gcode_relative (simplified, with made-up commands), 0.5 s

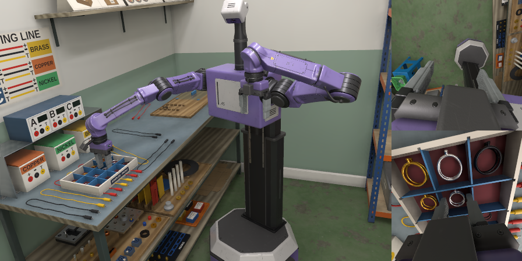R 678 -299 36, 0 0 -100, -39 92 0, 40. L 317 280 301, 0 0 -100, 0 -100 0, 94. Base. Camera 1254 1003 714, -61 -70 -37, -73 68 -8

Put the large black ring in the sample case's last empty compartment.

T1 G91 G1 X-58.4 Y-40.2 Z43.5 A0.1 B0.0 C2.6 S40.4
